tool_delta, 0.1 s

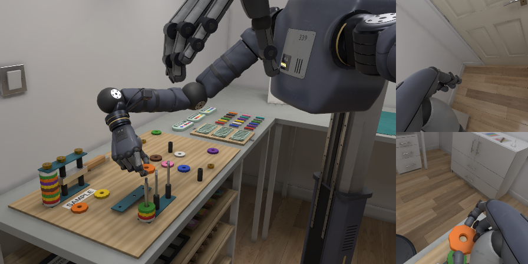R -118 416 806, 47 88 4, 9 0 -100, 26, tips 17 19 106, 16 75 107, 6 45 62, -10 43 56, -22 42 51. L 33 62 379, 0 100 0, 96 0 29, 96, tips 15 12 123, 21 -106 124, 4 -106 125, -13 -107 122, -28 -104 102. Camera 1423, 1 35 94, 100 -4 0

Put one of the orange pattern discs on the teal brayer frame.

R495502511500500500485t500508498i501492497m500500500r500500500l501499501 L500500500
